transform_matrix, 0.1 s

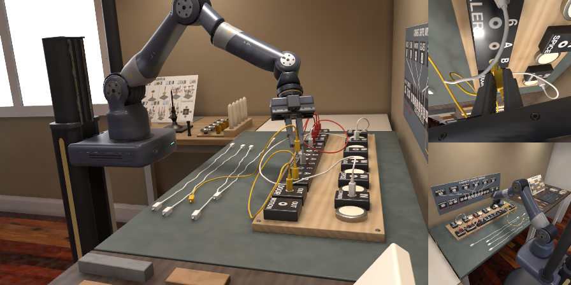R 661 -176 940, 17 -55 -82, 95 30 0, 12. Base. Camera 815 -1194 1187, -34 91 -22, 94 33 -7
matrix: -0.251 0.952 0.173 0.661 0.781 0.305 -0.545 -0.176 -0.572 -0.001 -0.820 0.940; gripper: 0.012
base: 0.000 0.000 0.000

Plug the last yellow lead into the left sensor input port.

matrix: -0.258 0.950 0.178 0.663 0.771 0.313 -0.554 -0.183 -0.582 -0.006 -0.813 0.909; gripper: 0.000
